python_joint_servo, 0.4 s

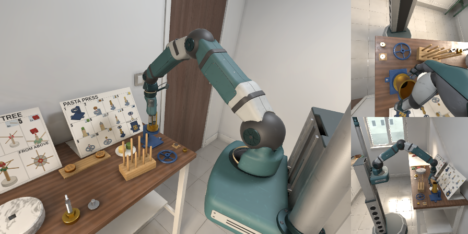R joints 23 50 78 52 -144, 604 -270 1046, 31 -52 -80, -40 69 -60, 75, tips 15 2 125, 24 92 125, 7 92 125. Torso joints 792. Base. Camera 78 519 1528, 39 -80 -45, -88 -47 8
arm.servo_j([0.409, 0.866, 1.357, 0.915, -2.508])
arm.gripper.move(0.075)
arm.move_thumb(0.015, 0.002, 0.125)
arm.move_index(0.024, 0.092, 0.125)
arm.move_middle(0.007, 0.092, 0.125)
torso.move(0.792)
base.move(0.000, 0.000, 0.000)

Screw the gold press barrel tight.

arm.servo_j([0.408, 0.868, 1.353, 0.917, -2.480])
arm.gripper.move(0.063)
arm.move_thumb(0.015, 0.007, 0.125)
arm.move_index(0.024, 0.084, 0.125)
arm.move_middle(0.007, 0.085, 0.125)
